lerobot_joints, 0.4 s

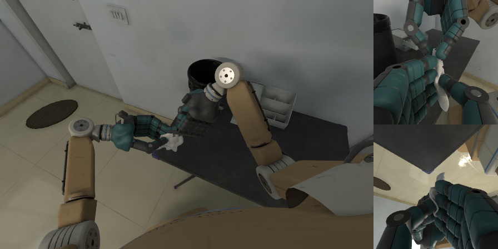R joints 13 16 116 56 -110 -145, 431 -129 971, 6 58 -81, -100 9 -1, 0, tips 0 -12 180, 43 9 184, 14 9 184, -14 9 184, -43 9 184. L joints 19 -1 81 71 -99 9, 441 -50 937, -20 -92 -34, -98 20 6, 0, tips 0 18 181, 43 -7 185, 14 -8 185, -14 -7 184, -43 -7 184. Torso joints 599. Camera 88 -27 1488, 55 -20 -81, -35 -94 0
{"right_j1.pos": 13.2, "right_j2.pos": 15.6, "right_j3.pos": 115.6, "right_j4.pos": 55.7, "right_j5.pos": -109.7, "right_j6.pos": -145.1, "right_grip.pos": 0, "right_thumb_x.pos": 0.0, "right_thumb_y.pos": -11.7, "right_thumb_z.pos": 180.2, "right_index_x.pos": 42.7, "right_index_y.pos": 8.8, "right_index_z.pos": 184.2, "right_middle_x.pos": 14.2, "right_middle_y.pos": 8.9, "right_middle_z.pos": 184.3, "right_ring_x.pos": -14.2, "right_ring_y.pos": 8.9, "right_ring_z.pos": 184.3, "right_little_x.pos": -42.7, "right_little_y.pos": 8.8, "right_little_z.pos": 184.2, "left_j1.pos": 18.8, "left_j2.pos": -1.1, "left_j3.pos": 80.5, "left_j4.pos": 70.7, "left_j5.pos": -99.0, "left_j6.pos": 8.7, "left_grip.pos": 0, "left_thumb_x.pos": 0.0, "left_thumb_y.pos": 18.4, "left_thumb_z.pos": 180.8, "left_index_x.pos": 42.7, "left_index_y.pos": -7.5, "left_index_z.pos": 184.5, "left_middle_x.pos": 14.2, "left_middle_y.pos": -7.5, "left_middle_z.pos": 184.5, "left_ring_x.pos": -14.2, "left_ring_y.pos": -7.4, "left_ring_z.pos": 184.5, "left_little_x.pos": -42.7, "left_little_y.pos": -7.4, "left_little_z.pos": 184.5, "t1.pos": 599.0}

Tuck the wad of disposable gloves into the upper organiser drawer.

{"right_j1.pos": 13.1, "right_j2.pos": 17.7, "right_j3.pos": 115.8, "right_j4.pos": 59.2, "right_j5.pos": -108.3, "right_j6.pos": -143.9, "right_grip.pos": 0, "right_thumb_x.pos": 0.0, "right_thumb_y.pos": 15.2, "right_thumb_z.pos": 165.4, "right_index_x.pos": 42.7, "right_index_y.pos": -5.1, "right_index_z.pos": 178.2, "right_middle_x.pos": 14.2, "right_middle_y.pos": -5.1, "right_middle_z.pos": 178.3, "right_ring_x.pos": -14.2, "right_ring_y.pos": -5.1, "right_ring_z.pos": 178.3, "right_little_x.pos": -42.7, "right_little_y.pos": -5.2, "right_little_z.pos": 178.2, "left_j1.pos": 18.8, "left_j2.pos": -1.0, "left_j3.pos": 80.5, "left_j4.pos": 70.7, "left_j5.pos": -99.0, "left_j6.pos": 8.7, "left_grip.pos": 0, "left_thumb_x.pos": 0.0, "left_thumb_y.pos": 12.0, "left_thumb_z.pos": 178.7, "left_index_x.pos": 42.7, "left_index_y.pos": -2.7, "left_index_z.pos": 182.5, "left_middle_x.pos": 14.2, "left_middle_y.pos": -2.8, "left_middle_z.pos": 182.5, "left_ring_x.pos": -14.2, "left_ring_y.pos": -2.7, "left_ring_z.pos": 182.5, "left_little_x.pos": -42.7, "left_little_y.pos": -2.7, "left_little_z.pos": 182.5, "t1.pos": 599.0}
